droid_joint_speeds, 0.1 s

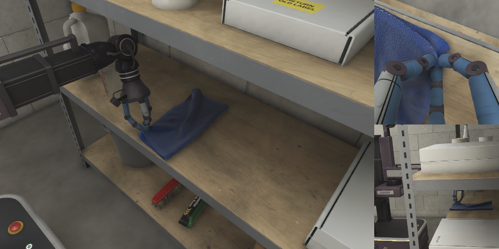R joints 6 88 88 -22 -93 -83, 639 -153 557, -9 -36 -93, 21 90 -38, 6, tips 0 -11 147, 10 6 147, -9 6 148. Torso joints 305. Camera 223 -709 1176, 55 50 -67, 67 -74 1

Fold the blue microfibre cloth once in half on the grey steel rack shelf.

[0.00, 0.000, 0.000, 0.00, 0.00, 0.00, 0.88, 0.000, 0.000, 0.000, 0.013, 0.001, 0.007, -0.014, 0.012, 0.008, 0.000]
